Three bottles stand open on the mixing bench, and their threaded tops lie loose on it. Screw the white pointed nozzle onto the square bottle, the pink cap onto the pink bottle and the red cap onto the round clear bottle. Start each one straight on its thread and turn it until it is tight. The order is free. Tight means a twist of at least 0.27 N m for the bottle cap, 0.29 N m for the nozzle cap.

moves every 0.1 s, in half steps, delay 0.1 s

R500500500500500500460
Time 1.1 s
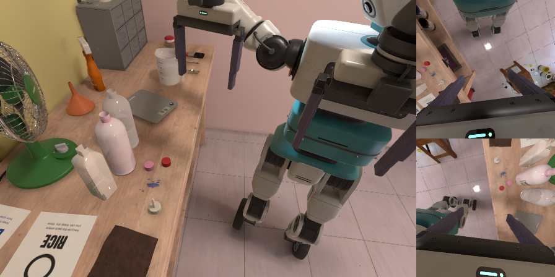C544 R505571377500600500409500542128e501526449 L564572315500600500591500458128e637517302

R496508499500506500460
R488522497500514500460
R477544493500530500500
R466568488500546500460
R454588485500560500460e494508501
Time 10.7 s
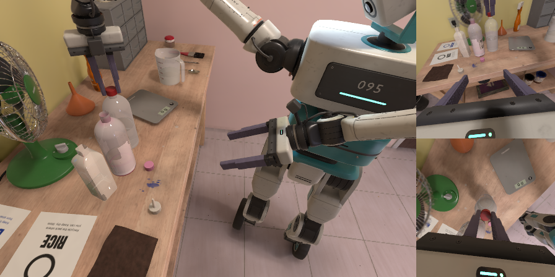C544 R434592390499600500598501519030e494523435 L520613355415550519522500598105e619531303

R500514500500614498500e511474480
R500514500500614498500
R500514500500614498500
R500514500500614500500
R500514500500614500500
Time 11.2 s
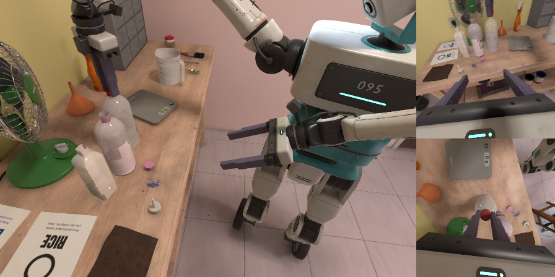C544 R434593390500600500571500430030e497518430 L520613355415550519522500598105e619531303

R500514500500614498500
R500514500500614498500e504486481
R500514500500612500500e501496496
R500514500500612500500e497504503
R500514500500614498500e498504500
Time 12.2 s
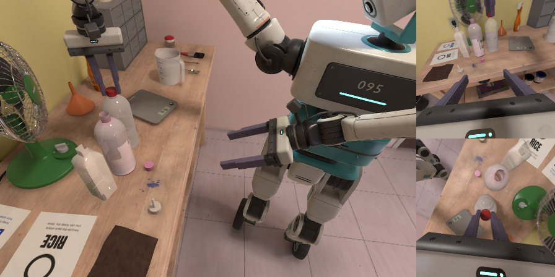C544 R434593390500600500402500479030e499513425 L520613355415550519522500598105e619531303

R500504500500574500512
R500502500500542500500
R500502500500514500500
hold
R500500500500494500500
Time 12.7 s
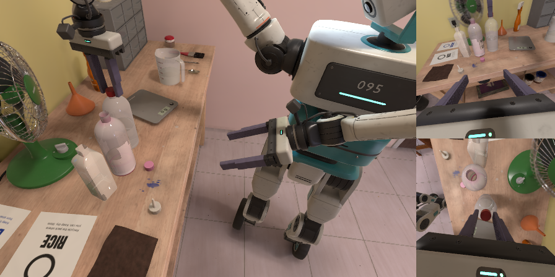C544 R434593390500600500406500533042e500512424 L520613355415550519522500598105e619531303

R500498500500468500500
R498498500500436500500
R498498498500412500500
R500500500500398500500
R500500500500392500500
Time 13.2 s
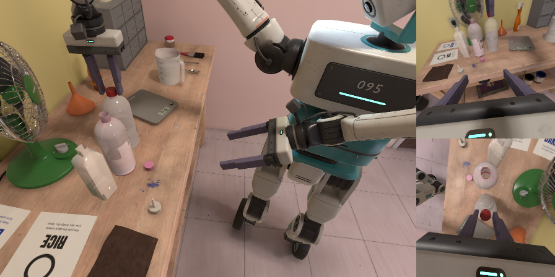C544 R434593390500600500400500490042e498514427 L520613355415550519522500598105e619531303

R500500500500390500500
R500500500500392500500
R500500500500392500500
R500500500500390500500
R500500500500390500500
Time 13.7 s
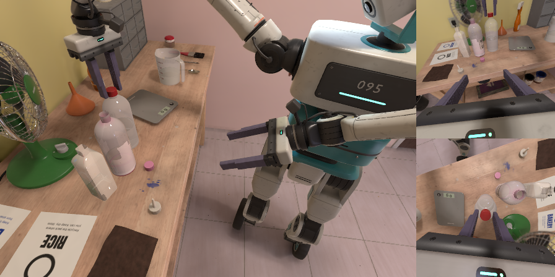C544 R434593390500600500468500405042e494523435 L520613355415550519522500598105e619531303

R500502500500392500500
R500502500500392500500
R500500500500390500500
R500500500500390500500
R500500500500392500500
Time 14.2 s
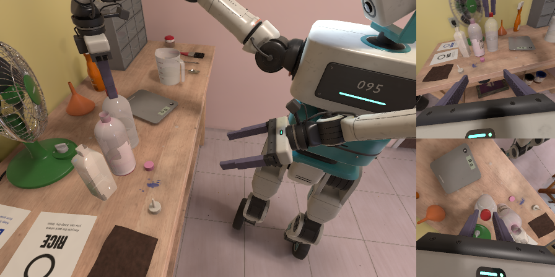C544 R434593390500600500558500418042e492529438 L520613355415550519522500598105e619531303

R500500500500392500500
R500500500500390500500
R500502500500390500500
R502500500500390500500
R500500500500394500500
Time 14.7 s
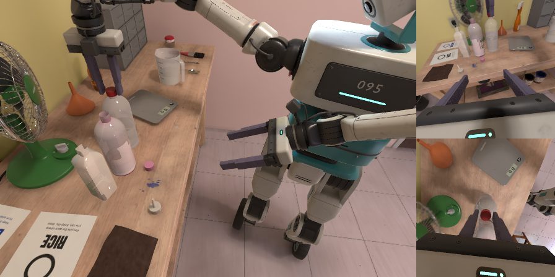C544 R434593390500600500600500509042e490536440 L520613355415550519522500598105e619531303

R500500500502414500500
R500502500502440500484
R500500500500468500500
hold
R500500500500498500500
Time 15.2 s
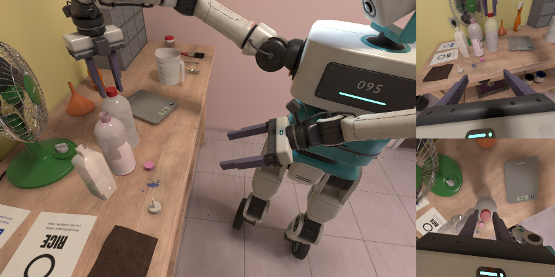C544 R434593390500600500571500570042e488539441 L520613355415550519522500598105e619531303

hold
hold
R500502500500502500494
hold
hold
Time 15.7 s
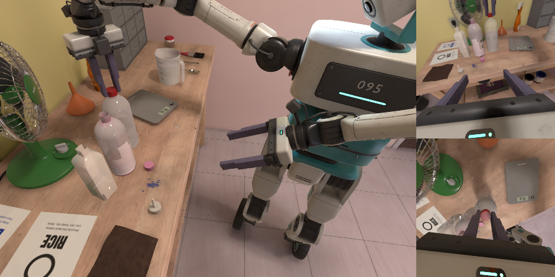C544 R434593390499600500571501571030e488539441 L520613355415550519522500598105e619531303

R500496500
R500492500
Le506518485
R502492500 Le511538470
R502494500500500500500 Le514550464
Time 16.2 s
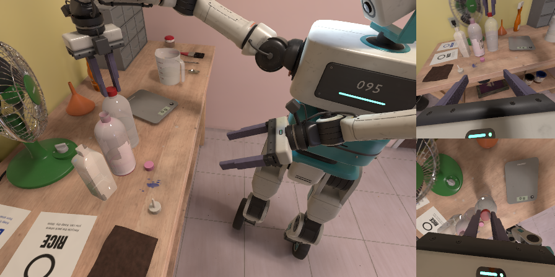C544 R434592390500600500571500571030e488539441 L520613355416550519522500598105e621535300

L500500500e514554466
Le513556470
Le515560471
Le517568471
Le513570478
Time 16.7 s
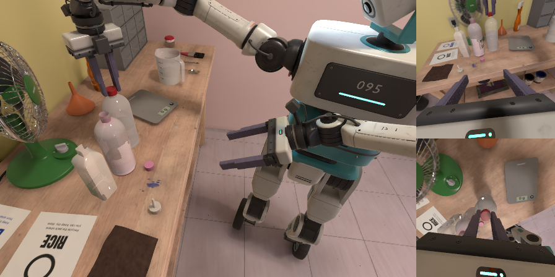C544 R434592390500600500571500571030e488539440 L520613355415550519522500598105e624547293

Le515572481
Le513574487
L502500500e514580491
Le513582497
Le514584501
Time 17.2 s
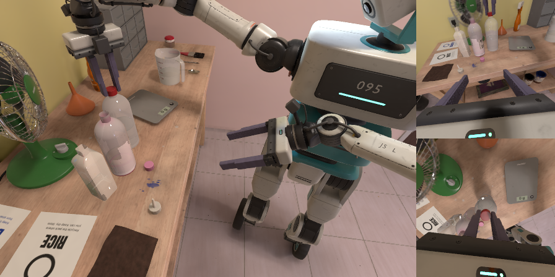C544 R434592390500600500571500571030e488539440 L520613355415550519522500598105e628567288

R500494500 L500500502e511578507
R500484500 Le507546506
R504474499 L500500500500500500500
R520470494
R537476490e516478510
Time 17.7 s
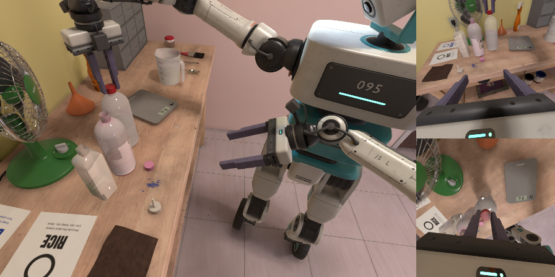C544 R434589390500600500571500571030e489537440 L520613355416550519522500598105e630582289

R557488484e524474520
R574494480e525480526
R583496478e523488526
R583496478e521490523
R583498478e518490519
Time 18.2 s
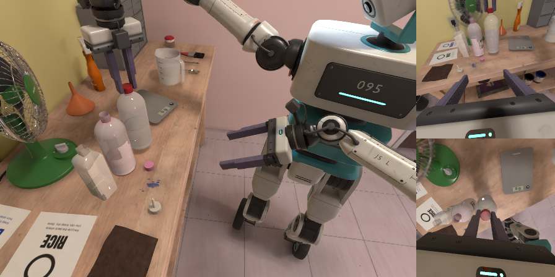C544 R453587385499600500571501571030e496532447 L520613355416550519522500598105e630582289

R583496476e515488514
R585496470e511488505
R583496462e507486495
R578498456e501484486
R572498453e497480477 L498500500
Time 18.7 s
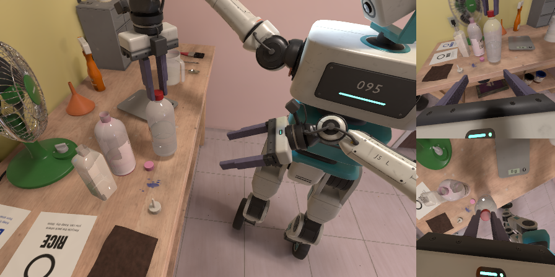C544 R476587377499600500571500571030e498528447 L520613355416550519522500598105e630582289

R571496451e498474471 L487502503
R571496449e497474467 L472504508
R571498451e494478464 L445508514
R566498454 L422514517
R552498463 L420514519
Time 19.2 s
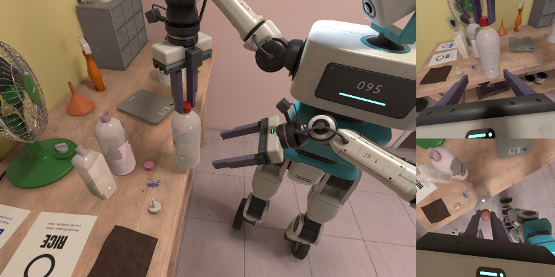C544 R494587365499600501571500571030e498522440 L513614356416550519522500598105e624582292

R537496472 L430510517
R520496484 L454506512
L476502505
R500496498 L489500502
hold
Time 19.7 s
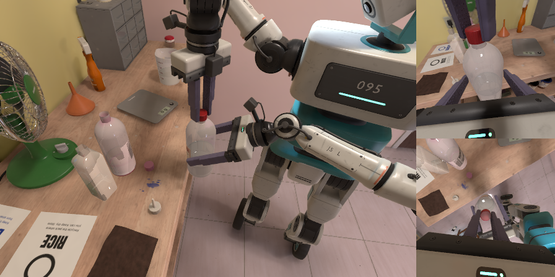C544 R502587359500600500571500570030e499517434 L497617360416550519522500598105e613581300

hold
L502500500500500500483
hold
hold
hold
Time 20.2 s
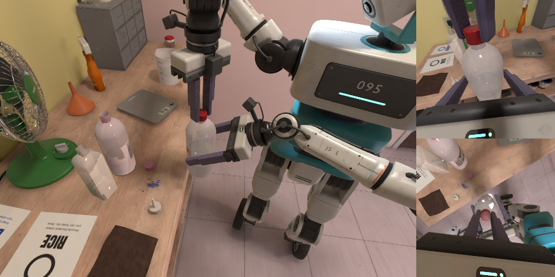C544 R502587359500600500571500571030e499517434 L497617360416550519522500598105e612581300

hold
hold
L500500500500500500482
hold
hold
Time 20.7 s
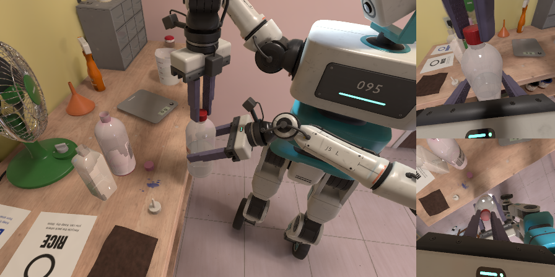C544 R502587359500600500571500571030e499517434 L497617360416550519522500598078e612581300

hold
hold
hold
R500498500502526500500 L500500500500500500505
R500500500502556500500
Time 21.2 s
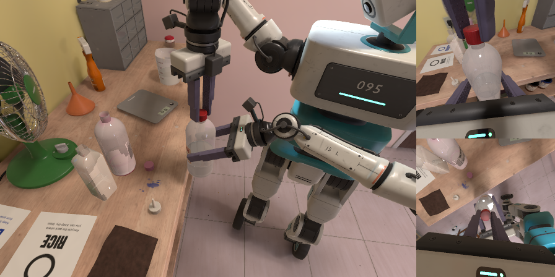C544 R502587359500600500571500571030e499517434 L497617360416550519522500598076e613581300

R502500500500580500500e520480501
R502498502500596500500e514488501 L500498500
R502498502500604500500e508492500
R500498500500606500500e502498500
R500500500500606500500e496504501
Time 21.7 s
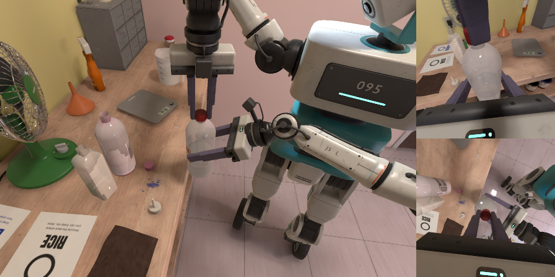C544 R502587359500600500600500501030e503513434 L497617360416550519522500598077e612581300

R500500500500606500500e496502501
R500500500500606500500e502496500 L500498500
R502500500500606500500e502498502
R502498500500606500500e500502502
R500498500500604500500e500502502
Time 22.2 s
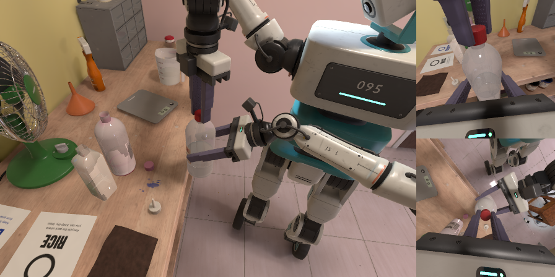C544 R502587359500600500554500416030e503512433 L497617360416550519522500598077e612581300

R500500500500592500500e500500502
R500500500500578500500e500500502
R500500500500560502500
R500498500500546502500e503498503
R502498500500532500500
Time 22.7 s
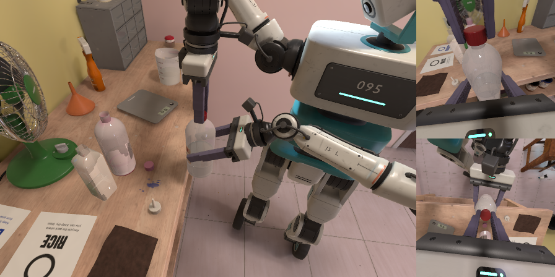C544 R502587359500600500477501403030e504512433 L497617360416550519522500598077e612581300

R500500500500524500500e493506503
hold
hold
R500500500500508500500
hold
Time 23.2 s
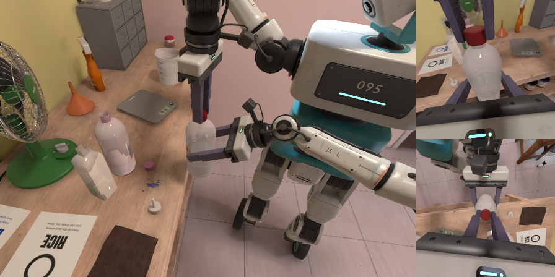C544 R502587359500600500462500407030e502513434 L497617360416550521524500597077e613580300

hold
hold
hold
L500496498
hold
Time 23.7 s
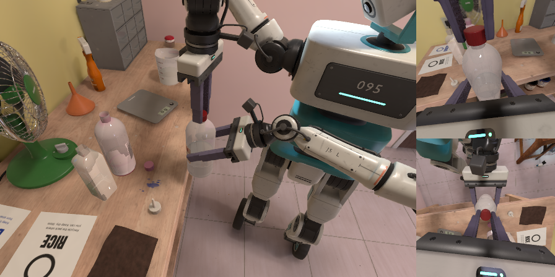C544 R502587359500600500461500408030e502513433 L497617360416550521524500597077e613580300

hold
hold
L500496498500494500540
L500496498500494500540
L498496498502494500540
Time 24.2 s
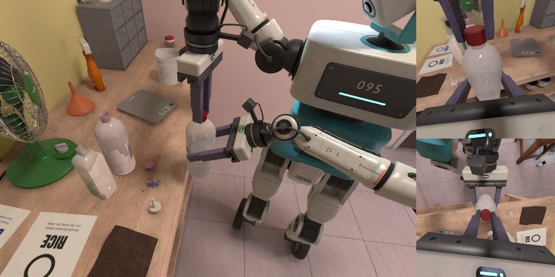C544 R502587359500600500461500408030e502513433 L497617360416551521524500597077e613580300

R500498500 L500502500500496500532e501518504
Le502514502
L502502500
L509500498
L524500495
